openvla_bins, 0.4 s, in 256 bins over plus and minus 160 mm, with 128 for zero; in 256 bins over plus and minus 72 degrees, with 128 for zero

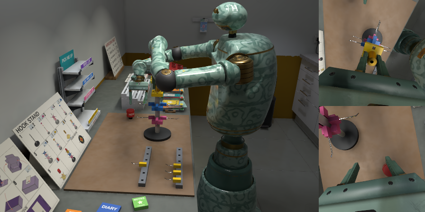R -124 -20 1664, -3 100 -5, -100 -2 4, 77. L -10 -100 1449, -1 92 39, 100 1 2, 25. Base. Camera 1549, 0 -92 -38

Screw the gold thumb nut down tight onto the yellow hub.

128 128 128 128 128 128 177 128 128 128 128 123 126 91 128 128 128
